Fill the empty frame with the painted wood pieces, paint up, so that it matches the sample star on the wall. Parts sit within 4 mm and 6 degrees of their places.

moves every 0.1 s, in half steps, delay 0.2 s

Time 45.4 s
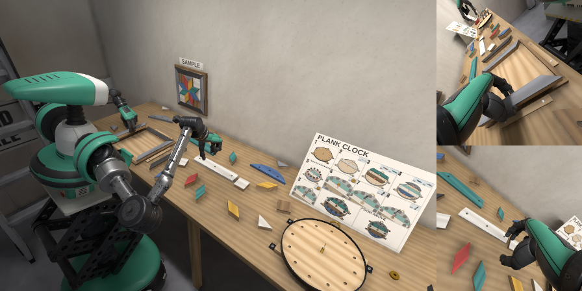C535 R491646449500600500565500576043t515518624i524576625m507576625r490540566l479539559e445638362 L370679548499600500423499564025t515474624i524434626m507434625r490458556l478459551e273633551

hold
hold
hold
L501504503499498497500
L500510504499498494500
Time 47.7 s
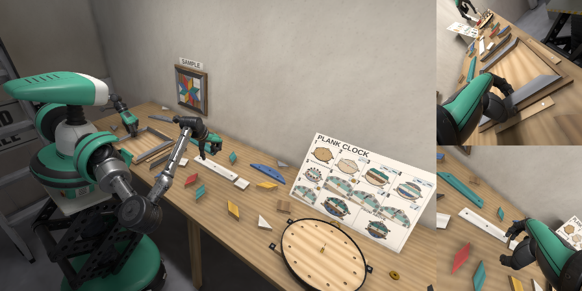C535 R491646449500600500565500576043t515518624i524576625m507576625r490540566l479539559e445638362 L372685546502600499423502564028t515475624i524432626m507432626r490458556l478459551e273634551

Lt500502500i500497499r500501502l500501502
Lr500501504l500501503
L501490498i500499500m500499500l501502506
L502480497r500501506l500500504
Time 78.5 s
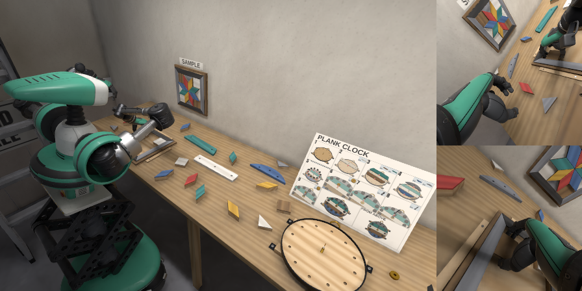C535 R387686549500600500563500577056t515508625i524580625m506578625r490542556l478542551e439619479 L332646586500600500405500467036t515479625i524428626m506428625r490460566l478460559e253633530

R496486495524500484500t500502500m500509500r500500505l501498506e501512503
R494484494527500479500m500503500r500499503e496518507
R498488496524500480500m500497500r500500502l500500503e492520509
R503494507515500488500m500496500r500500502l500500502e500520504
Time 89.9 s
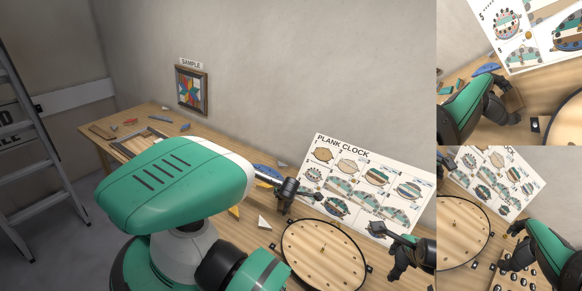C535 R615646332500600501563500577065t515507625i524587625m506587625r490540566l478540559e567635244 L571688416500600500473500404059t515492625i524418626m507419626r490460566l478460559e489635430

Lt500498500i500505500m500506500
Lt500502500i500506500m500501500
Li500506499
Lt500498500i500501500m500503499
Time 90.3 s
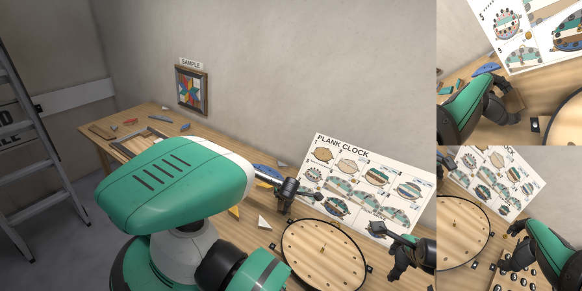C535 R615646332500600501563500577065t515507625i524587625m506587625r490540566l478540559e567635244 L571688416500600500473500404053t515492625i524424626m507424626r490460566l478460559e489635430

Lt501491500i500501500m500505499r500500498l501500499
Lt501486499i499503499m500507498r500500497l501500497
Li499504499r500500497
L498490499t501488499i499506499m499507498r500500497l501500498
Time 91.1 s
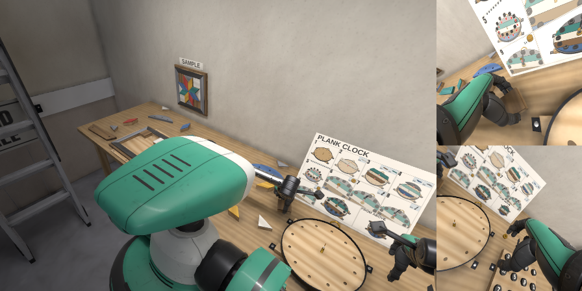C535 R615646332500600501563500577065t515507625i524587625m506587625r490540566l478540559e567635244 L571685415500600500473501404051t515491625i523425625m506426625r490460561l479460555e489634430

Re503504502 L466458484499502502500r500499498l500499498e483472513
L441472492e463462526
L420486512500504500500e435470545
L402492538500506500500r499499498l500499499e409484557
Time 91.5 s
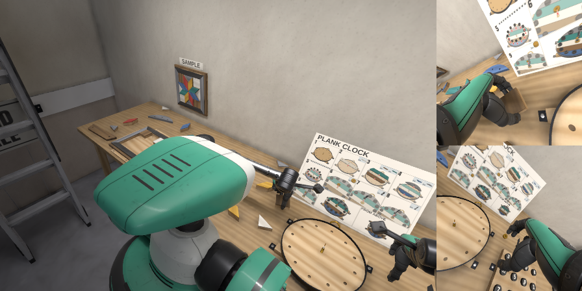C535 R615647332500600501563500577065t515507625i524587625m506587625r490540566l478540559e567635244 L566675413500600500472500404051t515491624i523425625m506426625r490459558l479460553e487629432

L389494559499508502500e386494559
L384492570499508502500e368500555
L384492574499508502500r500498499l500500499e356502543
L384494574499510502500e349506527
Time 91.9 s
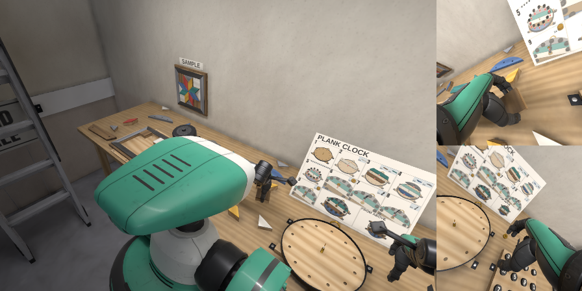C535 R615646332500600501563500577065t515507625i524587625m506587625r490540566l478540559e567636245 L545673421501600500468501405051t515491624i523425625m506426625r490458556l478458552e469625442

L385494573499510502500e343508511
L385492573499508502500
L383492572499508502500
L383492572502508501500
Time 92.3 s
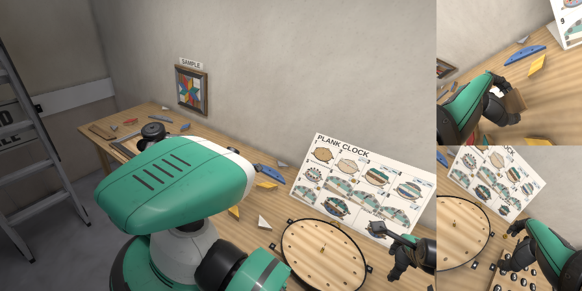C535 R615646332500600501563500577065t515507625i524587625m506587625r490540566l478540559e567636245 L521672436501600500461500408051t515491624i523425625m506426625r490457556l478459551e438626449

L385492573502508501500
L385494573500508500500
L385496573500508500500t499488499
L385498573500508500500
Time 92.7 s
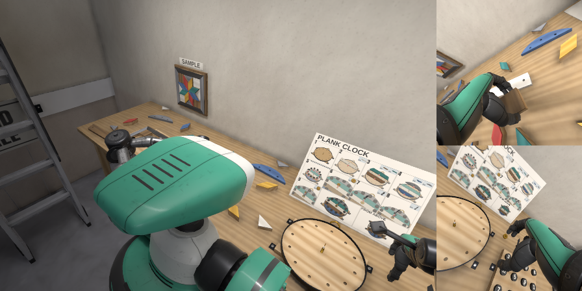C535 R615646332500600501563500577065t515507625i524587625m506587625r490540566l478540559e567636245 L497671451501600500456500410051t515491624i523425625m506426625r490457555l478459551e405631440

L385502573500508500500
L385508573500508500500e430518412
L385510573502508501500
L385510573502508501500
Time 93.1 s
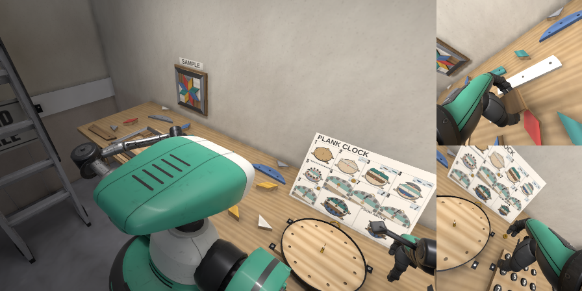C535 R615646332500600501563500577065t515507625i524587625m506587625r490540566l478540559e567636245 L473671466501600500450500413051t514491624i523426625m506426625r490457556l478459551e382634421

L385512573502508501500
L385512573500508500500e484510462
L386512571500508500500e490512475
L386512571502508501500e496508488
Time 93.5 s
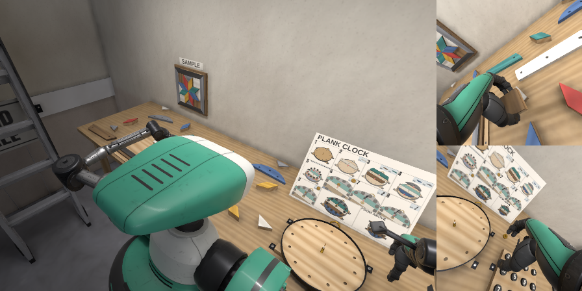C535 R615646332500600501563500577065t515507625i524587625m506587625r490540566l478540559e567636244 L449673481501600500445500416051t514491624i523426625m506426625r490457556l478459551e373636407

L385510573502510501500e500506500
L384514570502510501500
L389510570502508501500
L395510567502508501500
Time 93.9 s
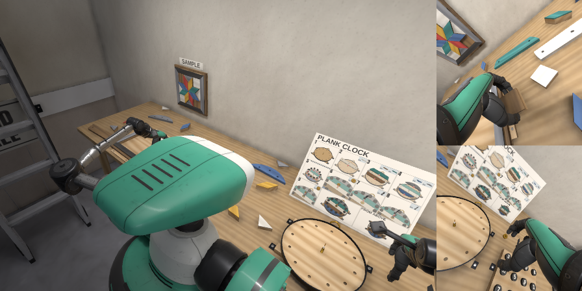C535 R615647332500600501563500577065t515507625i524587625m506587625r490540566l478540559e567636244 L425676496501600500440500420051t514491624i523426625m506426625r490457556l478459551e372638404

L408510558502506501500
L431506544502504501500
L454502528502504501500
L478500512
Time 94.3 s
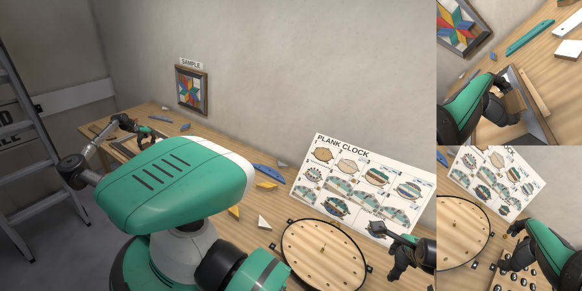C535 R615646332500600501563500577065t515507625i524587625m506587625r490540566l478540559e567636245 L404679508501600500436500423051t514491624i523426625m506426625r490457556l478459551e375638409

hold
L500500500
Lt501487499
hold
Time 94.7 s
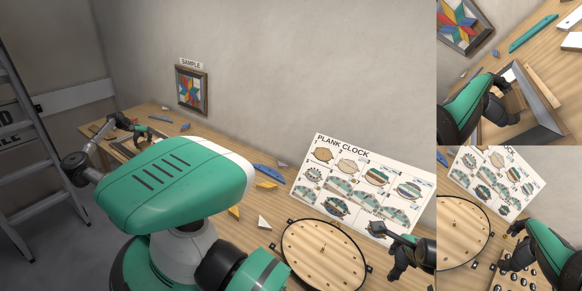C535 R615646332500600501563500577065t515507625i524587625m506587625r490540566l478540559e567636245 L400679511501600500435501424051t514491624i523426625m506426625r490457556l478459551e376637412

hold
L496502491499498502500
L493506484
L493508489
L498510496t501488499m501507498
L500514500
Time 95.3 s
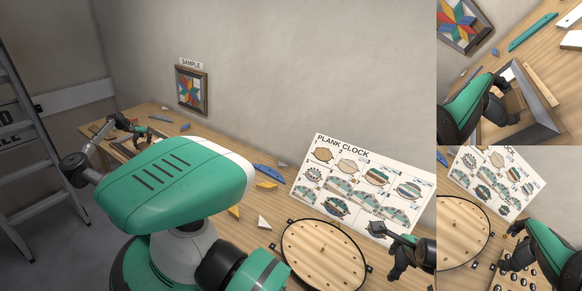C535 R615646332500600501563500577065t515507625i524587625m506587625r490540566l478540559e567636245 L399680509500600500436500423051t514491624i523426625m506426625r490457556l478459551e375638411

L500518500
L501520498
L502518497
L502514497e498510499
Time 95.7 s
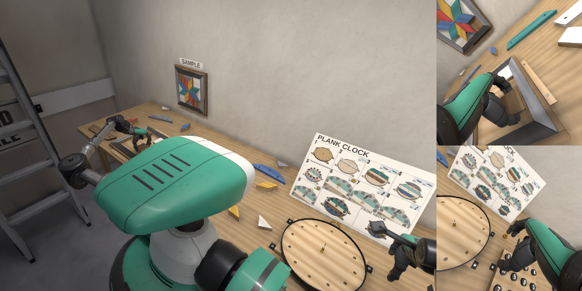C535 R615646332500600501563500577065t515507625i524587625m506587625r490540566l478540559e567636245 L399683509500600500435500424051t514492624i523426625m507426625r490457556l478459551e375638410

L501510498
hold
L503502499
Lt502487500m499507499
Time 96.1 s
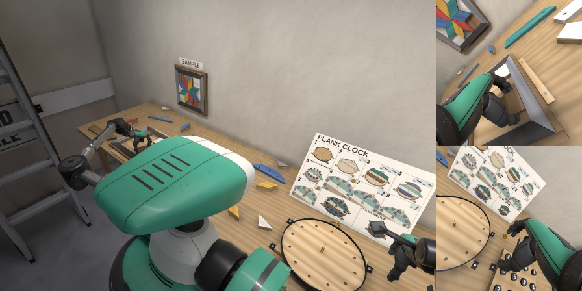C535 R615646332500600501563500577065t515507625i524587625m506587625r490540566l478540559e567636245 L400686509500600500436500424051t514492624i523426625m507426625r490457556l478459551e375639410

hold
Lt502491500i500504499m500505499
L501500498t501497500i500501500m500502499
L501502498t500501500i500499500m501499500
Lt500501500i500498500
Lt500501500i500498500m500498500
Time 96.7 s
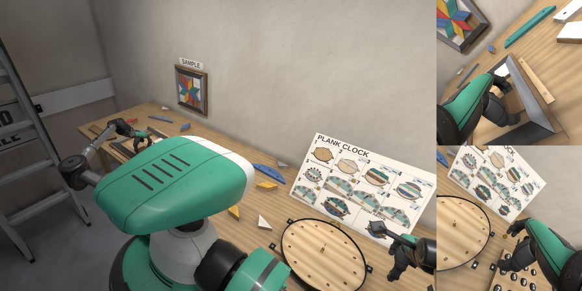C535 R615646332500600501563500577065t515507625i524587625m506587625r490540566l478540559e567636245 L400686509500600500435500424052t514492624i524426625m506426625r490457556l478459551e375639410

Lt500502500i500497500m500497500
Lt501505500i500493500m500493500r500501501l500501501
Lt501507500i500488500m500487500r500501502
L502496501495500504500t501503500i500490500r500502506l500501504
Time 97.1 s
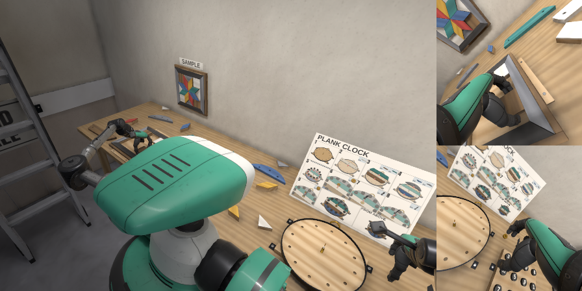C535 R615646332500600501563500577065t515507625i524587625m506587625r490540566l478540559e567636245 L400686508500600500435500424058t514495624i524422625m507422625r490457556l478459551e375639409

L505490503484500514500t500499500r500501504l501501503
L507486504476500520500t500496500r500501506l501501506
L507486504472500523500r500501505
L501488498476500520500r500501504l501500504
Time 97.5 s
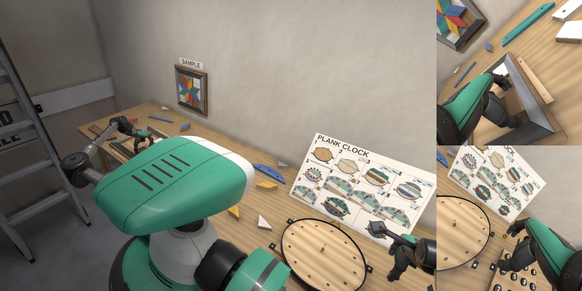C535 R615646332500600501563500577065t515507625i524587625m506587625r490540566l478540559e567636245 L400685508494600493436491424073t515498624i524411625m507411625r490459561l478460555e376638412

L490494487487500513500
L479496477r500500501l500500501
L475498473
L479500473
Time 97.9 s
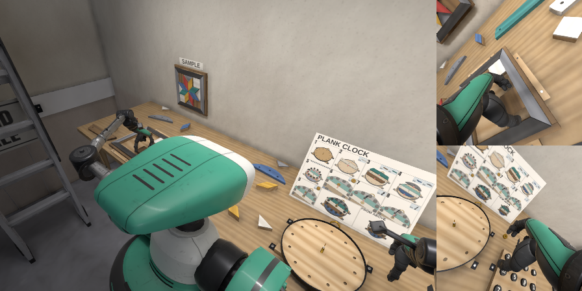C535 R615647333500600500563500577065t515507625i524587625m506587625r490540566l478540559e567636245 L399683507482596479438473426070t515496624i524411625m507410625r490460566l479461559e381635419

L483500478
L490500487
L498498496
L502492504m499501500
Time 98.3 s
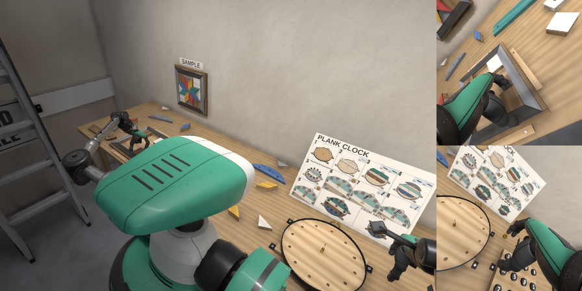C535 R615646332500600501563500577065t515507625i524587625m506587625r490540566l478540559e567636245 L395683502482596480438473426071t515496624i524411625m507410625r490460566l478461560e377636414

L504480505
L503474502
L502482501
hold
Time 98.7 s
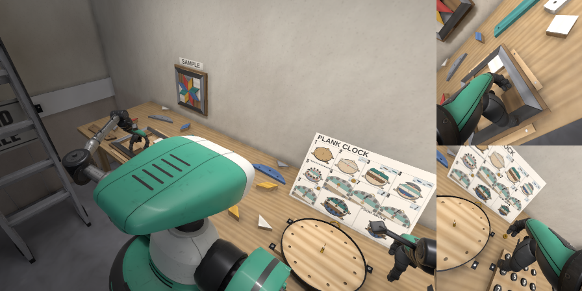C535 R615646332500600501563500577065t515507625i524587625m506587625r490540566l478540559e567636245 L395681502483596480438473426070t515496624i524411625m506411625r490460566l478461560e377636414

hold
hold
L513498490500508500500
L531496477501520498500t500498500i500502500m500502500
L554494458501536498500t500495500
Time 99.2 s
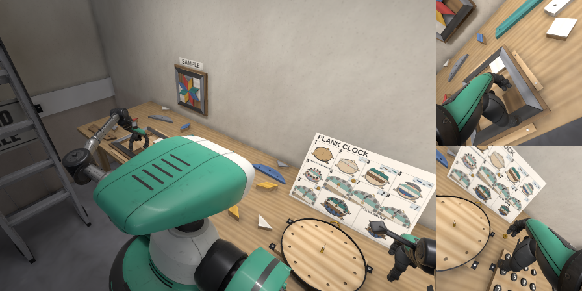C535 R615646332500600501563500577065t515507625i524587625m506587625r490540566l478540559e567636245 L395679502483596480438473426070t515496624i524411625m506411625r490460566l478461560e377636415

L576492441502550497500t500498500i500502500e488510478
L594488427503562495500t500497500i500502500m500502500e490512482
L604488418503570495500t500493500i500504500m500504499r500500498l501500498e492510483
L608488416501572494500t500497500m500504500r499500500l501500500e497506493
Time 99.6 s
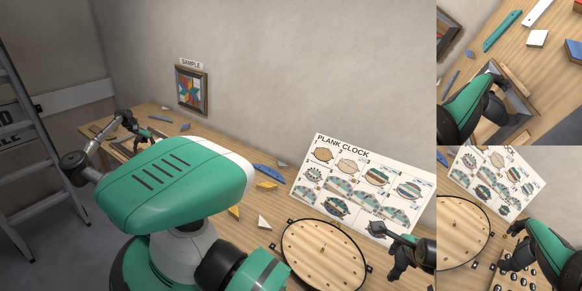C535 R615646332500600501563500577065t515507625i524587625m506587625r490540566l478540559e567636245 L406678495479597485422475443065t515493624i524413625m506412625r490460566l478461560e375636411

L610488417500574493500t500496500i500503500r499500500e502502504
L609488419499574494500t500499500i500502500m500502500r500500501l500500501e508500517
L608488416497574493500t500498500e515498528
L608488416497572493500t500493500i500504500m500504500r500500498l500500499
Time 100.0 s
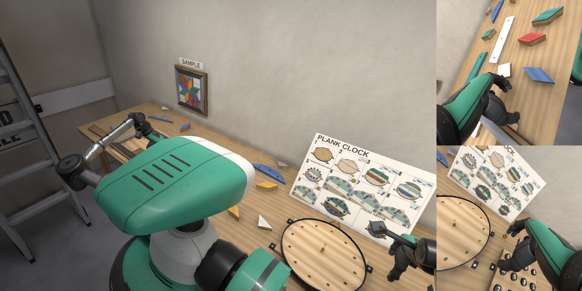C535 R615646332500600501563500577065t515507625i524587625m506587625r490540566l478540559e567636245 L428676478479598499403479488057t515488624i523416625m506416625r490460566l479461559e374638409

L608488416497572493500t500497500i500505500m500505500r500500501l500501500
L609488419496572495500t500498500i500502500m500502500r500500501l501500500
L609490419494574494500t500494499i500504499m500504499r500499498l500500498
L609494419494574494500t500501500i500501500m501500500r500499500l500499500
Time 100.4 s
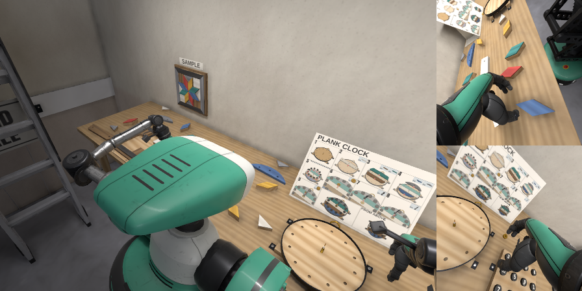C535 R615646332500600501563500577065t515507625i524587625m506587625r490540566l478540559e567636245 L450674462484598508409482538048t515483624i523421625m506421625r490460565l479461559e378637416

L609498419493572496500t500496500i500503500m500503500r500500499
L609504419495572497500t500502501i500500501m500500501r500500501l500500501
L609508419493572496500t500502500e607476575
L609510419493572496500r500500501e622474568
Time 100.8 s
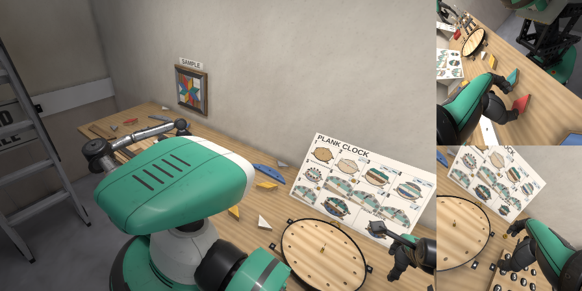C535 R615646332500600501563500577065t515507625i524587625m506587625r490540566l478540559e567636245 L473672445492599511441486579044t515481624i523423625m506423625r490459565l478460559e391633430

L607510420494572499500e639478560
L606512419494572499500e652486546
L607510420494572499500e663490529
L606510419494572499500e670496510
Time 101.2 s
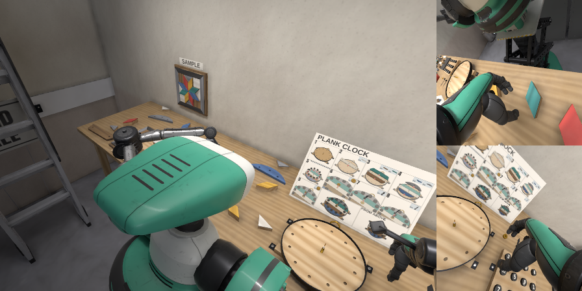C535 R615646332500600500563500577065t515507625i524587625m506587625r490540566l478540559e567636245 L496674429498600509489491599045t515483624i523423626m506423626r490459566l478461559e416628445

L607510418494572501500e675502490
L609512419494572501500e675502467
L607512420494570501500e669508447
L598508424497566501500e651506431
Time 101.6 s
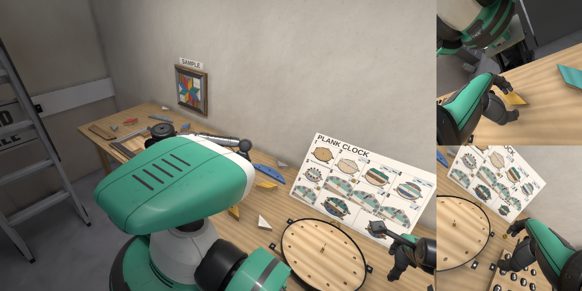C535 R615646332500600500563500577065t515507625i524587625m506587625r490540566l478540559e567636245 L518677412501600505540495592046t515483624i523423626m506423626r490459566l478461559e451627448

L587510431497560501500e631506421
L565506451499544502500
L540504469500528500500
L517502487501514498500
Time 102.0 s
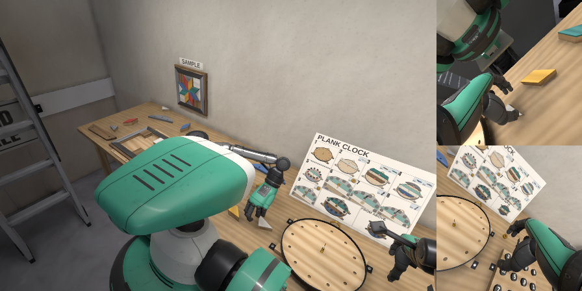C535 R615646332500600500563500577065t515507625i524587625m506587625r490540566l478540559e567636245 L539679397500600500578500563046t515483624i523423626m506423626r490459566l478461559e484628434

L507500497
hold
hold
hold
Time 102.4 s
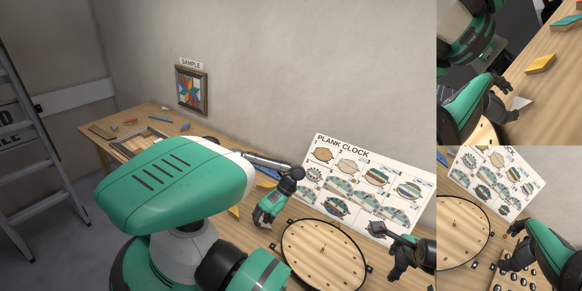C535 R615646332500600501563500577065t515507625i524587625m506587625r490540566l478540559e567636245 L545680393500600500586500552046t515483624i523423626m506423626r490459566l478461559e491629428

L499504502
L498508503
L500518504500498500500
L501524503
L501528503
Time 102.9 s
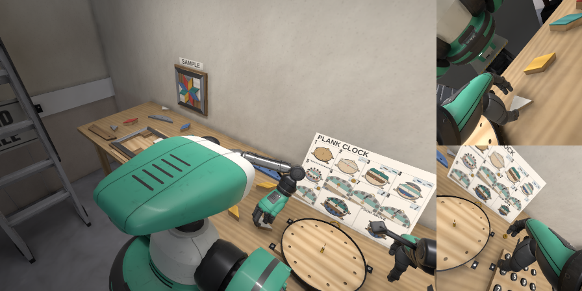C535 R615646332500600501563500577065t515507625i524587625m506587625r490540566l478540559e567636244 L545680393500600500585500552046t515483624i523423626m506423626r490459566l478461559e491629428

L499526502501500498500t500497500i500504500m500503500
L500520500t500495500i500506500m500506500
L500512500t500495500i500506500
Lt500496500i500507500m500506500
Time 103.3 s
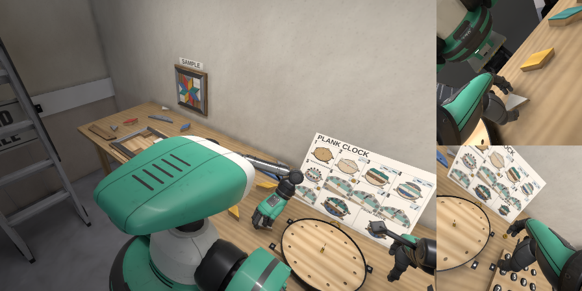C535 R615646332500600501563500577065t515507625i524587625m506587625r490540566l478540559e567636244 L545686394500600500585499553044t515483624i523424626m506424626r490459566l478461559e491632428

Lt500496500i500507500m500506500
Lt500496500i500507499m500506499
Lt501500500i500502499m500501499
Lt501495499i500503499m500502499
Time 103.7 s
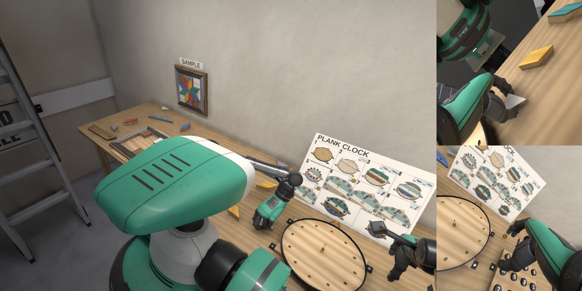C535 R615646332500600501563500577065t515507625i524587625m506587625r490540566l478540559e567636245 L545688394501600501585499553031t515478624i524433626m506431626r490459566l478461559e491633428

Lt501490498i499504499m500503499r500500497l501500498
Lt500487498i499506499m500505499
Lr500500497l501499497
Li499507498m500506498r500500497
